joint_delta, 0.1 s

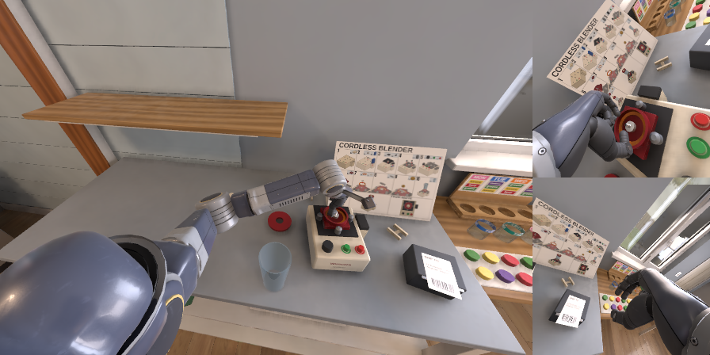R joints 67 64 -44 121 49 -94 27, 478 -320 338, 34 -2 -94, 94 -8 34, 26, tips 15 26 125, 24 68 126, 6 67 125, -10 40 66, -21 39 60. L joints 20 64 -67 79 37 -75 34, 608 48 147, 1 1 -100, -97 25 0, 17, tips 17 -24 106, 17 -70 108, 6 -43 74, -10 -41 66, -22 -39 59. Torso joints 603. Base. Head 30 39. Camera 108 41 655, 67 38 -64, 50 -87 0

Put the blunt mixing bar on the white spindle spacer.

R500500500500500500501501t500500501i500501500m500500500l500500500 L512503504512504488498499t500500500i500500500m500500499r500500500l500500500
